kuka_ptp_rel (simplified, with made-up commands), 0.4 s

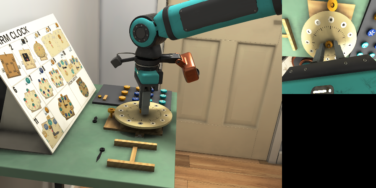R joints 29 4 108 0 67 138, 599 -299 54, 0 0 -100, 22 -98 0, 29. Camera 602 520 439, 1 -92 -39, -100 -3 6

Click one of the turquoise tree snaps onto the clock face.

PTP_REL {A1 2.81, A2 -0.46, A3 -2.59, A4 0.07, A5 3.15, A6 -15.28}
